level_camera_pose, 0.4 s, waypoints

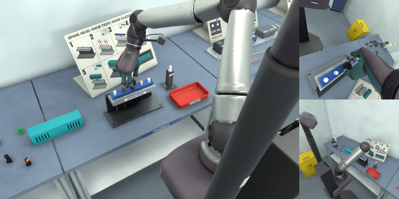R -65 625 721, 3 100 9, -45 9 -89, 21, tips 16 28 124, 24 64 125, 6 65 125, -10 43 56, -22 42 51. Base. Camera 1657, 1 71 70, 100 -1 0
R484656430503600509455509411021t500500500i500500500m500500500r500500500l500500500 B500500500

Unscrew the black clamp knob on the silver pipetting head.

R484656430495600507556509418007t499515496i499494498m500492497l501499501
